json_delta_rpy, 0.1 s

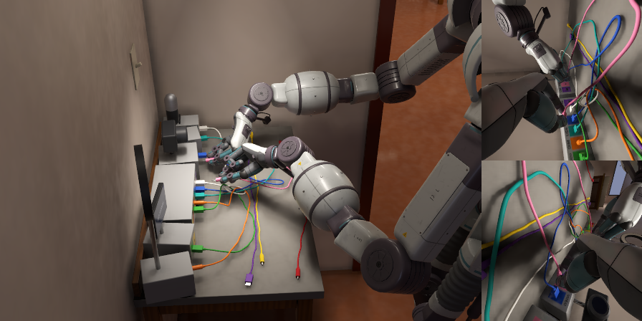R 768 -188 42, 82 17 -55, -32 93 -18, 0, tips 20 44 153, 24 71 155, 9 55 83. L 690 -40 86, 78 32 -53, -44 89 -11, 0, tips 19 -44 153, 24 -70 155, 9 -55 83. Base. Camera 327 1274 1084, 19 -80 -57, -98 -21 -4

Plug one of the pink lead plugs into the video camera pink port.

{"right": {"position": {"x": 0.8, "y": 0.5, "z": 1.1}, "thumb": {"thumb_x": 0.0, "thumb_y": 1.0, "thumb_z": -1.0}}}
